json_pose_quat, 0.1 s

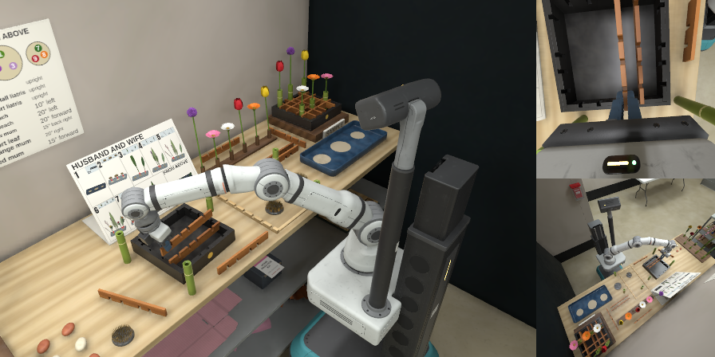R 476 504 88, 3 -29 -96, -100 -9 0, 7. Base. Camera -424 988 1034, 56 -59 -58, -74 -67 -2
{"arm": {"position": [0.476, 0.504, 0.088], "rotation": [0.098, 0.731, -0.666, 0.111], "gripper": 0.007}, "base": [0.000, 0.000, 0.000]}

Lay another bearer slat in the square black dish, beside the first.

{"arm": {"position": [0.476, 0.503, 0.084], "rotation": [0.098, 0.730, -0.667, 0.111], "gripper": 0.000}}
